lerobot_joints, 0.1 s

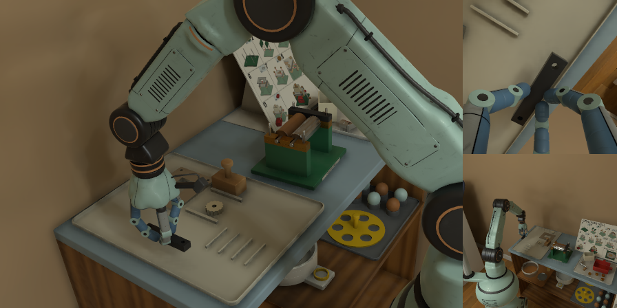R joints 11 30 99 2 45 -80, 490 -97 68, -1 0 -100, 38 93 -1, 16, tips 0 -22 147, 9 9 144, -10 9 144. Torso joints 279. Base. Camera 113 622 713, 25 -82 -52, -97 -24 -9
{"j1.pos": 10.8, "j2.pos": 29.6, "j3.pos": 98.5, "j4.pos": 1.6, "j5.pos": 44.7, "j6.pos": -79.5, "grip.pos": 11, "thumb_x.pos": 0.0, "thumb_y.pos": -22.2, "thumb_z.pos": 146.6, "index_x.pos": 9.3, "index_y.pos": 8.9, "index_z.pos": 143.9, "middle_x.pos": -9.6, "middle_y.pos": 8.9, "middle_z.pos": 144.1, "t1.pos": 278.5, "forward.pos": 0.0, "left.pos": 0.0, "turn_left.pos": 0.0}

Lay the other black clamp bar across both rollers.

{"j1.pos": 12.0, "j2.pos": 28.9, "j3.pos": 99.2, "j4.pos": 1.8, "j5.pos": 44.8, "j6.pos": -81.2, "grip.pos": 1, "thumb_x.pos": 0.0, "thumb_y.pos": -11.6, "thumb_z.pos": 142.5, "index_x.pos": 5.3, "index_y.pos": 2.7, "index_z.pos": 141.0, "middle_x.pos": -4.9, "middle_y.pos": 2.6, "middle_z.pos": 141.0, "t1.pos": 278.6, "forward.pos": -0.3, "left.pos": -0.1, "turn_left.pos": 0.0}
